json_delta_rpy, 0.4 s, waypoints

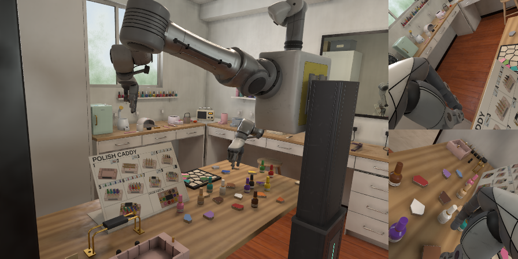R 379 -148 128, 1 3 -100, -12 99 2, 25, tips 14 22 134, 16 79 136, 7 47 81, -11 44 72. L 525 398 450, 2 -2 -100, -75 66 -3, 0, tips 17 -41 133, 20 -54 135, 7 -47 74, -11 -44 65. Base. Camera -398 973 579, 69 -70 -19, -71 -71 3

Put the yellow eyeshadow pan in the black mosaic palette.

{"right": {"position": {"x": -134.4, "y": -66.3, "z": -0.4}, "rotation": {"roll": -0.2, "pitch": 0.6, "yaw": 9.5}, "grip": 0.25, "thumb": {"thumb_x": 0.5, "thumb_y": -0.6, "thumb_z": 0.1}, "index": {"index_x": -0.1, "index_y": 0.1, "index_z": 0.0}, "middle": {"middle_x": -0.1, "middle_y": -0.5, "middle_z": -0.2}, "ring": {"ring_x": 0.0, "ring_y": 0.0, "ring_z": 0.5}}, "left": {"position": {"x": -0.1, "y": 0.0, "z": 0.1}, "thumb": {"thumb_x": 1.0, "thumb_y": -3.8, "thumb_z": -0.9}, "index": {"index_x": -0.6, "index_y": -2.9, "index_z": -0.1}, "middle": {"middle_x": 0.0, "middle_y": 0.0, "middle_z": -0.1}, "ring": {"ring_x": 0.0, "ring_y": 0.0, "ring_z": -0.1}}}
